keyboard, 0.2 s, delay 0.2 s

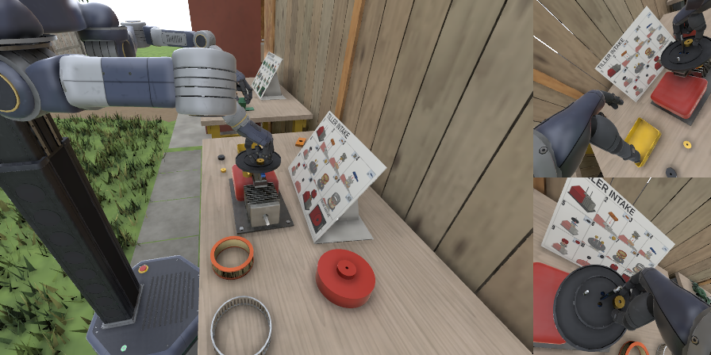R -16 385 675, -1 100 1, 100 1 -2, 17, tips 15 25 124, 15 71 125, 6 44 72, -10 40 62, -22 40 56. L -125 283 994, 0 100 0, -98 0 22, 94, tips 15 7 124, 24 -102 125, 6 -101 125, -10 -40 66, -21 -39 59. Base. Camera 606, 1 56 83, 100 -1 0

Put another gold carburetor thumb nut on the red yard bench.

R> e11 x7 thumb 0 1 0 index 0 -2 0 L> x1
